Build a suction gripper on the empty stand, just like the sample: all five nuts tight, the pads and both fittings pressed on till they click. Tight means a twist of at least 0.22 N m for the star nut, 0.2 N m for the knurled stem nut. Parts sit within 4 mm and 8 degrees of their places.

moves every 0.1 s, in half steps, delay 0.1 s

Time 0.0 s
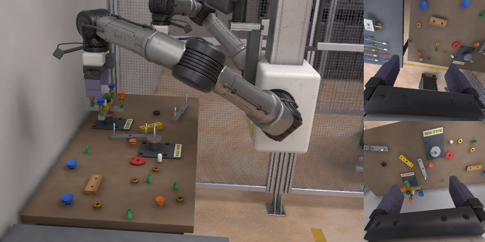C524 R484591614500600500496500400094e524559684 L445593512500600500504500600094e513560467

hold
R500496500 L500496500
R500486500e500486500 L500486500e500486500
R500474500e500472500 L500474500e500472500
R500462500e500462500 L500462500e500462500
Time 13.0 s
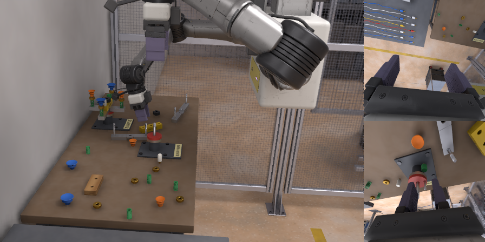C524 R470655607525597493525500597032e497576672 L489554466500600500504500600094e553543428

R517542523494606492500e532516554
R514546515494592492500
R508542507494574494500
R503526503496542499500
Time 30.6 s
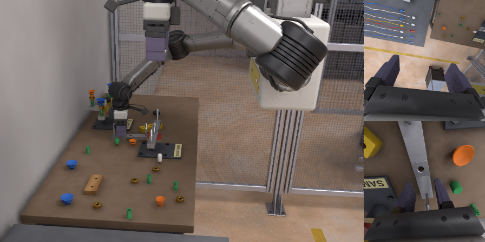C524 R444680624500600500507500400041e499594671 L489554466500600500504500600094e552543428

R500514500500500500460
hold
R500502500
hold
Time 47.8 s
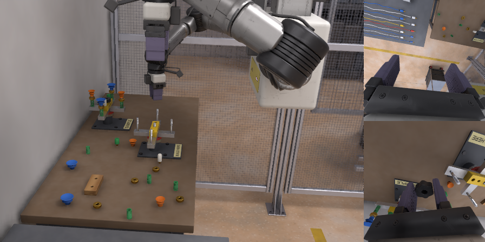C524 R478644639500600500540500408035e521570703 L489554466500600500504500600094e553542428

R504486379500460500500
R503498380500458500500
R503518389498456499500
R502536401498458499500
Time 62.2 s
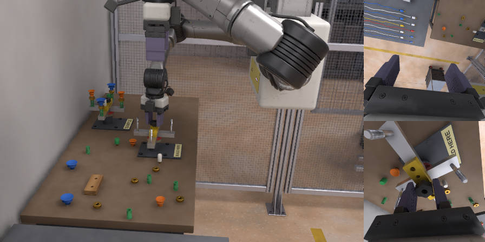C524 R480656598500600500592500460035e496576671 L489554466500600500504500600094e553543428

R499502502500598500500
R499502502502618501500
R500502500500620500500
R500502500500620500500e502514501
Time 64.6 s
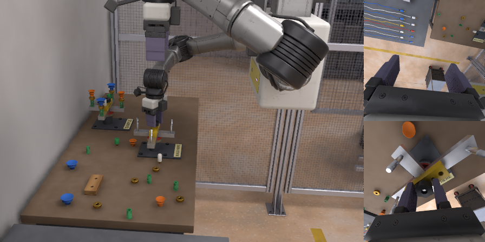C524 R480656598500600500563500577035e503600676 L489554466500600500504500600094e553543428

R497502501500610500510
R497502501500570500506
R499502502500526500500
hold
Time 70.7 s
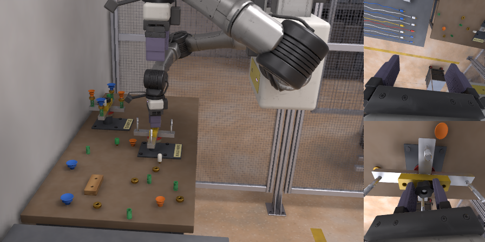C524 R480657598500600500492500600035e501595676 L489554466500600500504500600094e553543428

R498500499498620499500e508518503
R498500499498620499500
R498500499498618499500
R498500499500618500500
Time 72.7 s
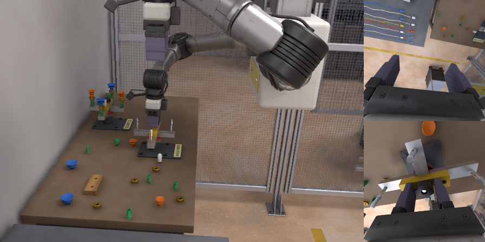C524 R480657598500600500501500600041e502597676 L489554466500600500504500600094e553543428

R500500500498390499500e492476497
R500500500500392500500
R500500500500392500500
R500500500500390500500
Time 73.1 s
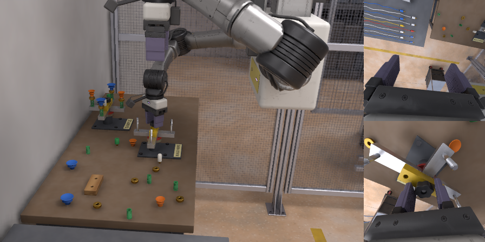C524 R480657598500600500428500569041e500592675 L489554466500600500504500600094e553543428

R500500500500390500500e493478495
R500498500500390500500
R500500500500390500500
R500500500500392500500
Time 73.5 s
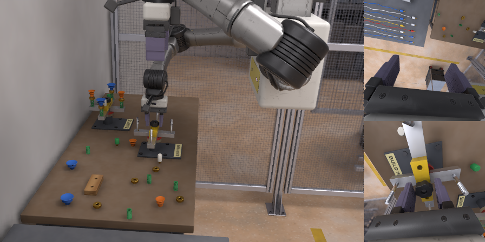C524 R480657598500600500400500494041e499588674 L489554466500600500504500600094e553543428

R500500500500400500460
R500498500500436500500e495482496
R500500500500476500500
hold
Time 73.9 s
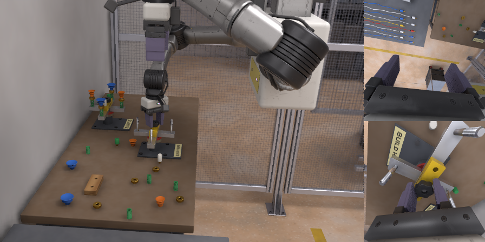C524 R480657598500600500420500440035e498585674 L489554466500600500504500600094e553543428

R500500500500508500500
R500500500500544500500
R500500500500584500500
R500500500500604500500
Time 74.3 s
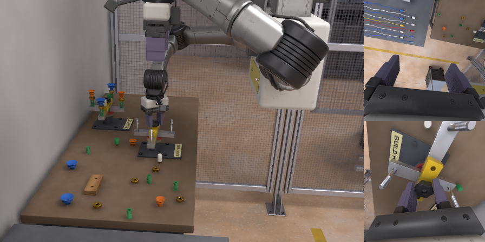C524 R480657598500600500409500459035e498585674 L489554466500600500504500600094e553543428

R500500500500606500500
R498500499500606500500
R498500499500606500500e505516504
R498500499500606500500
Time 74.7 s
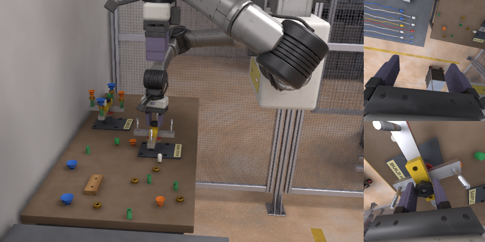C524 R480657598500600500407500535035e500590675 L489554466500600500504500600094e553543428

R498500499500606500500
R498500499500606500500e505514504
R498500499500606500500
R498500499500608500500
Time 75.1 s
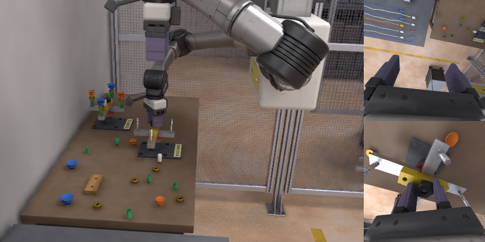C524 R480657598500600500459500591035e501593675 L489554466500600500504500600094e553543428

R498500499500606500500
R498500499500606500500
R497500501500602500500
R497500501500582500500e504512499
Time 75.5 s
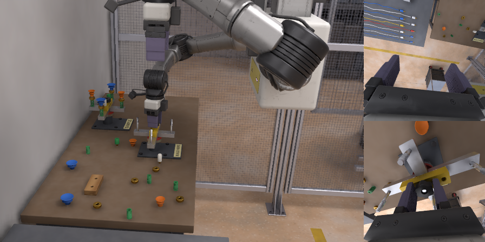C524 R480657598500600500536500593035e502598676 L489554466500600500504500600094e553543428

R497500501500556500500
R500500500500538500500
R501500498500526500500
R503500499500516500500
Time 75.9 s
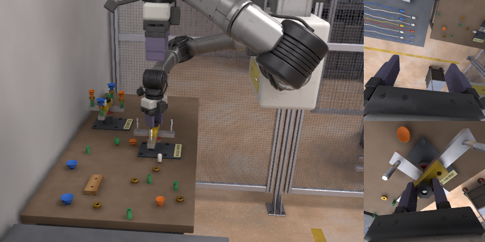C524 R479657599500600500568500573034e503600676 L489554466500600500504500600094e553543428

hold
hold
R501500498500502500510
R501500498500502500507
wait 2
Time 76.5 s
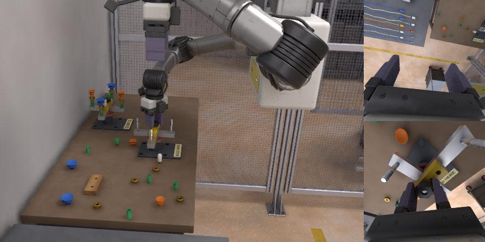C524 R480657599500600500571500570034e503600676 L489554466500600500504500600094e553543428

hold
hold
hold
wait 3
R502478501
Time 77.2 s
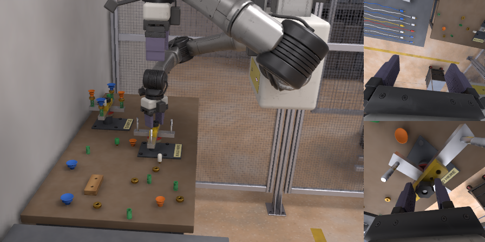C524 R480657598500600500572500570041e503601676 L489554466500600500504500600094e553543428

R500456500
R498440499
R500436500
R500444500
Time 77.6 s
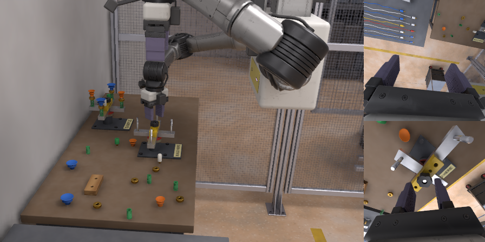C524 R480647598500600500572500570041e503597677 L489554466500600500504500600094e553543428

R500460500
R500478500
hold
hold
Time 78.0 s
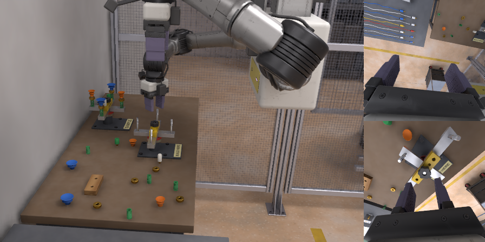C524 R480640598500600500572500570041e502592677 L489554466500600500504500600094e553543428

hold
B500503501
B500513503
B500527505
B501541508
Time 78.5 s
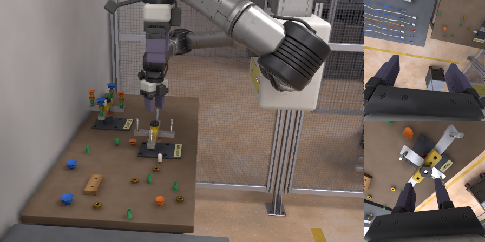C524 R479640595500600500571500570041e501592675 L490555463500600500504500600094e553543426

B502551510
B502558512
B502562512
B502561512
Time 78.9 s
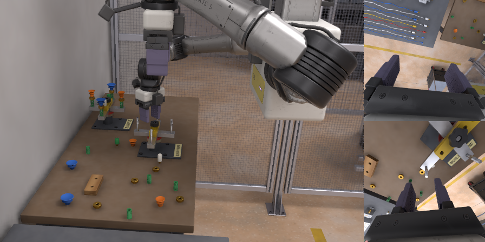C524 R477640569500600500569500572041e497592652 L491554437500600500501500600094e556543405

B503557511
B503549510
B503538508
B502526506
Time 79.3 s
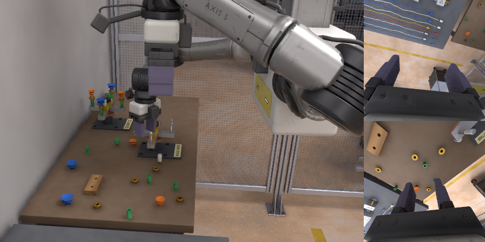C524 R475640541500600500567500575041e492592624 L494554410500600500497500600094e560543379

B501512503
hold
hold
hold
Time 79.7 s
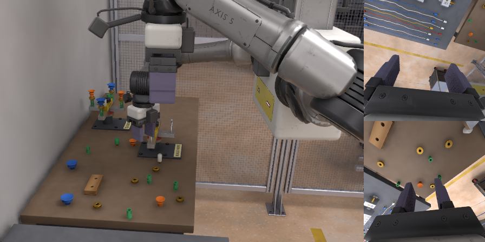C524 R475640536500600500566500575041e491592616 L494554405500600500497500600094e561543371

hold
hold
hold
hold
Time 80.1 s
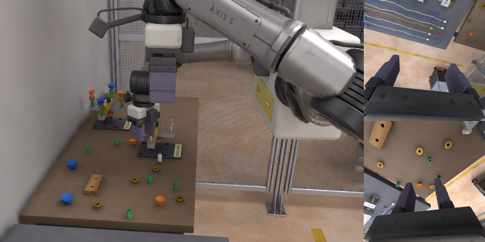C524 R475640536500600500566500575041e491592616 L494554405500600500497500600094e561543372

hold
R507520505500476500487
R513546511500454500500
R518576515500448500500
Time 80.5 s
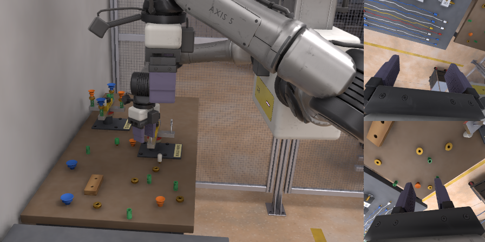C524 R476643536500600500557500582040e491593616 L494554405500600500497500600094e561543372

R516596514500454500500
R511604510500464500500
R508600507500474500500
R505580504500482500500e508530494
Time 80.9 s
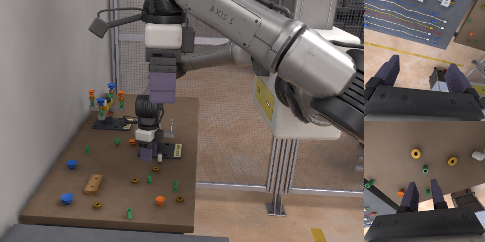C524 R479663539500600500529500596028e494601618 L494554405500600500497500600094e561543372

R502554501499490502500
R498524499
R500508500
hold
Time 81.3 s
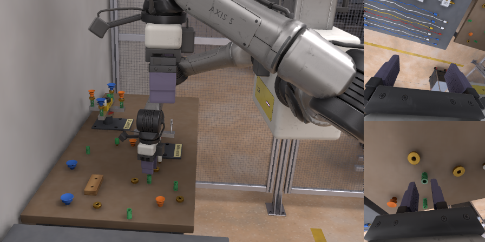C524 R479673539500600500523500597028e496607617 L494554405500600500497500600094e561543372

hold
R500514500
R500528500
R500536500
R500532500
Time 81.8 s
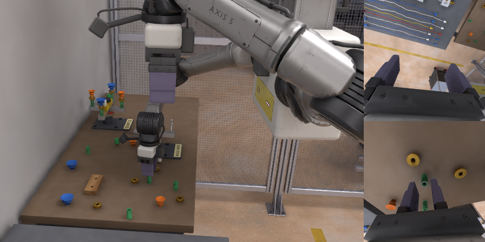C524 R479676539500600500523500597028e496608616 L494554405500600500497500600094e561543372

R499526502
R500516500500500500472
R500506500
R500502500
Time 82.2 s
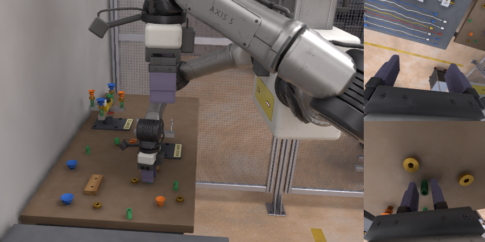C524 R479682539500600500523500597028e497611615 L494554405500600500497500600094e561543372

hold
hold
hold
R500496500
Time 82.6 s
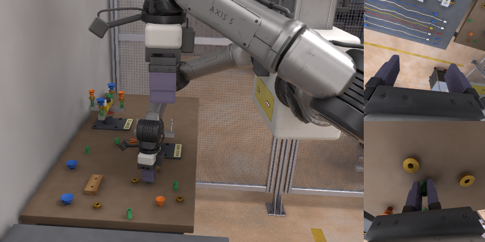C524 R479682539500600500523500597014e497611615 L494554405500600500497500600094e561543372

R500472500
R499444502
R499416510
R501398522e493442532
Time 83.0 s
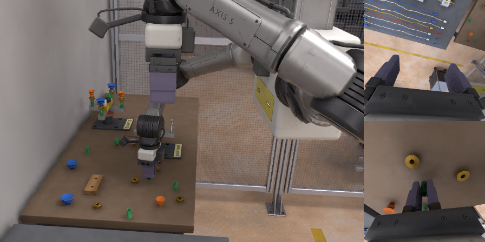C524 R479676540500600500523500597014e497609617 L495554405500600500497500600094e561543372

R500396542e503432547
R501402564
R503416582
R503428594
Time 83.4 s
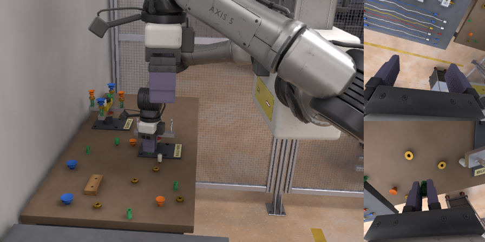C524 R479657546499600500523500597014e498596627 L494554405500600500497500600094e561543372

R503442602
R502452609
R505462614
R505470614
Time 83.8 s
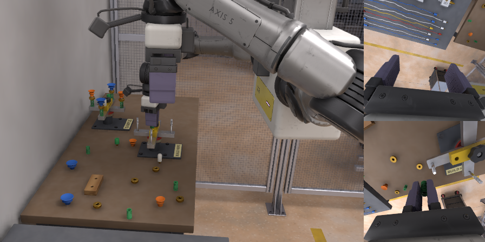C524 R480641570500600500523500597014e511586645 L494554405500600500497500600094e561543372

R504478616
R502484617e587472554
R503494620e589474548
R504504618
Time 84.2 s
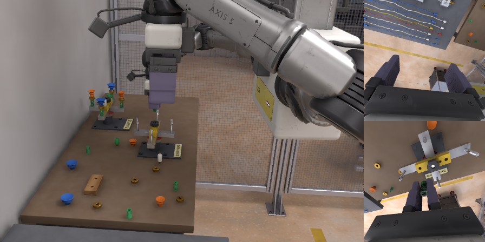C524 R480636595500600500523500597014e530580659 L494554405500600500497500600094e561543372

R504518611
R503530601
R502538568
R500538536
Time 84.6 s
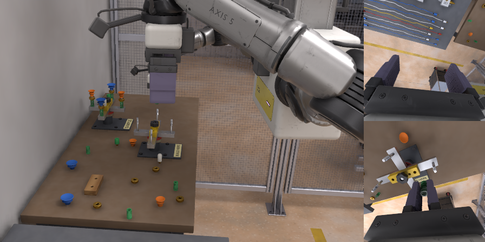C524 R481639619500600500523500597014e546578666 L494554405500600500497500600094e561543372

R500524513
hold
R500502500
hold
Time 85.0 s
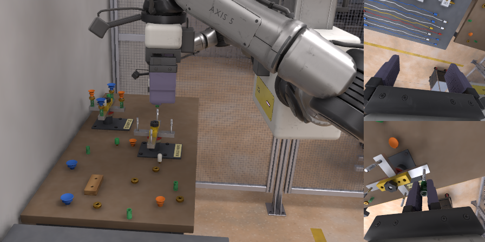C524 R481644623500600500523500597014e548579666 L494554405500600500497500600094e561543372

hold
R501508498
R501516498
R501524498
